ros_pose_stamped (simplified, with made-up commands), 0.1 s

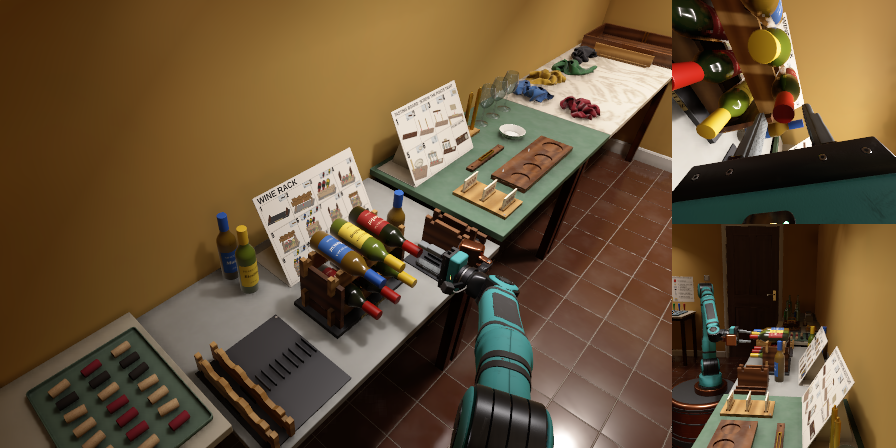R 471 -337 216, 100 6 -4, 5 -3 100, 50. Base. Camera -64 462 1085, 57 -52 -64, -66 -75 1
pose: {position: {x: 0.4713, y: -0.3372, z: 0.2159}, orientation: {x: 0.504, y: 0.518, z: 0.512, w: 0.465}}
gripper: {position: 0.0499}
base: {forward: 0.0000, left: 0.0000, turn_left: 0.000}

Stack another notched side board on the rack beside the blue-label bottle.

pose: {position: {x: 0.4511, y: -0.3691, z: 0.2199}, orientation: {x: 0.467, y: 0.649, z: 0.486, w: 0.351}}
